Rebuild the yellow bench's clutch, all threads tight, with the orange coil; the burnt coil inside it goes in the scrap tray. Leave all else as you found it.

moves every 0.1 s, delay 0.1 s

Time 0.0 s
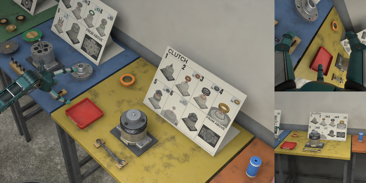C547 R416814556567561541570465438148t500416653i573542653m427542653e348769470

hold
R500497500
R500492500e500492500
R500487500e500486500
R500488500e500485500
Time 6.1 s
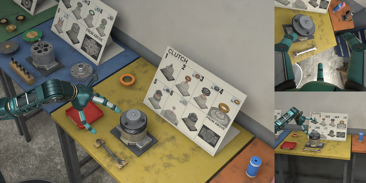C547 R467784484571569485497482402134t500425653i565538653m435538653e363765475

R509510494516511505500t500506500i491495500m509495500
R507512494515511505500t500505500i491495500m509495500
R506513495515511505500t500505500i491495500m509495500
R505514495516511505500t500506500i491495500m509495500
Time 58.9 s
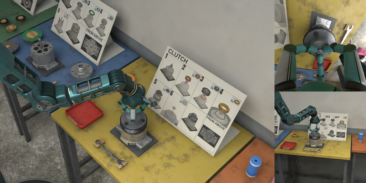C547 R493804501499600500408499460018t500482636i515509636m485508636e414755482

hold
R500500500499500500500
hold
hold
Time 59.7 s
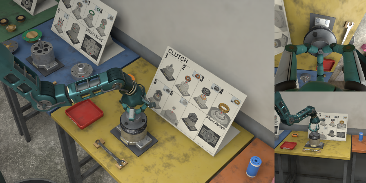C547 R493804501500600500407499463013t500485636i513508636m487508636e413756483

R499500499500475500500t500501501i496497500m504498500
R499500499500456500500t500500499i498499499m502499499
R500500499500446500500t500503497i495497496m505497496
R500501500500444500500t500507494i492495492m508495492
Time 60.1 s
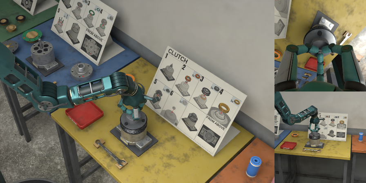C547 R493804501500600500432500427010t500486637i511506637m489506637e415755481

R500500500501444501500t500508494i491494492m509495492
R500499500501444501500t500507495
R501499500501444500500t500506496m508495494
R500499500501444500500i492495494
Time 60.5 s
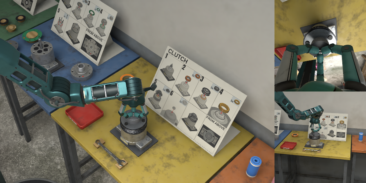C547 R493805501500600500507500400008t500487635i510506635m490506635e427747479

R500498500500445500500
R501498500500449500500
R500498500500466500500
R500498500500486500500
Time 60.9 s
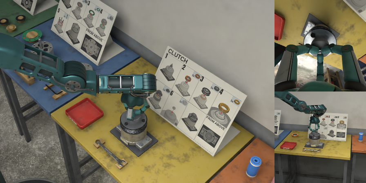C547 R493805501500600500573500432008t500487635i510506635m490506635e441732482

R500498500500497500500
hold
Rt500505497i493495495m507495495
R500498500500501500500t500502499i497498498m503498498
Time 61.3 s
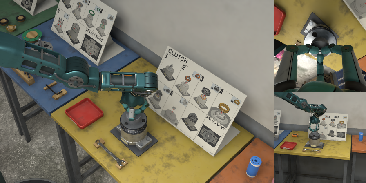C547 R493804501500600500577500437008t500487635i510506635m490506635e444728483

R500498500500503500500t500499500i501500500m499500500
R499499499500504500500
R499500499500505500500t500498499i502501499m499501499
R500501500500520500500t500498500i502501500m498501500
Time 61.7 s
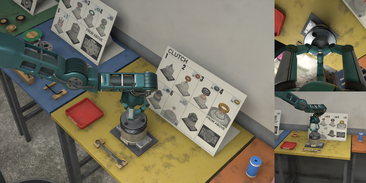C547 R493804501500600500575500434010t500486635i512507636m489507636e443729483

R500501500500539500500t500497500i502501500m498501500
R499501499500551500500t500499500m498501500
R499500499500555500500
R499500500500556500500i501501500m499501500
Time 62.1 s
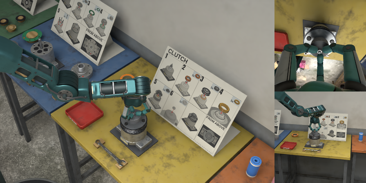C547 R493804501500600500527500404015t500483635i514508636m487508636e434740480

R499500501500556500500
R499501501500556500500t500499500
R499501500500556500500t500499501m499501500
R499500500500556500500i501500500
